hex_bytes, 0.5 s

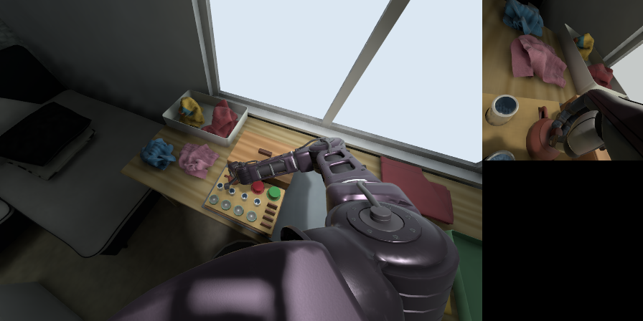R -35 683 350, 0 100 1, -43 -1 90, 6, tips 13 28 105, 20 48 105, 5 47 105, -8 36 47, -18 35 43. Base. Head -21 57. Camera 1509, 0 84 54, 100 0 0

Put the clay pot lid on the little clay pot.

800800800800800800A927FA76C80E8038A780C8018978078027EE8417FA7F6818800800800800800
